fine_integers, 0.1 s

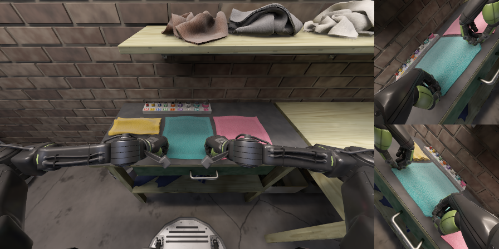R 383 -99 815, 6 3 -100, 94 33 7, 0, tips 17 45 119, 21 59 123, 4 62 124, -12 60 121, -28 62 109. L 387 103 815, 7 -2 -100, -93 35 -7, 1, tips 16 -45 120, 21 -59 124, 4 -62 124, -13 -60 122, -28 -62 109. Base. Head 0 45. Camera 103 0 1279, 71 0 -71, 0 -100 0
38259,-9889,81453,17956,25390,907,14,1695,4519,11913,2106,5853,12349,429,6212,12357,-1204,6047,12136,-2798,6236,10922,38655,10296,81526,-17607,25448,-860,53,1641,-4497,12021,2114,-5867,12354,446,-6232,12419,-1274,-5981,12151,-2780,-6168,10931,0,0,0,-11,7863

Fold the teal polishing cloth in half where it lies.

38132,-9917,81162,17983,25399,830,0,1584,4364,12086,2061,5409,12233,433,5912,12336,-1204,5825,12136,-2750,5908,10922,38596,10360,81300,-17622,25462,-822,517,1543,-3876,12277,2115,-5911,12457,451,-6053,12367,-1274,-5792,12149,-2777,-5975,10931,-11,6,0,-28,7855
